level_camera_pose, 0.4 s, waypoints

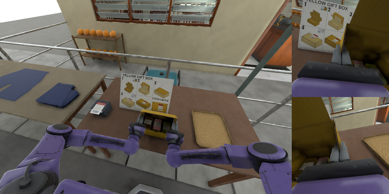R 188 604 365, 23 7 97, 97 0 -23, 6. L -30 604 418, 23 6 97, 97 0 -24, 6. Base. Camera 727, 0 71 71, 100 0 0
R547651341523507597597500477006 L492651354523506597597500476006 B500500500

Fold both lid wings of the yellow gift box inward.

R547653340522499597597499478000 L492653353525500597597501475000
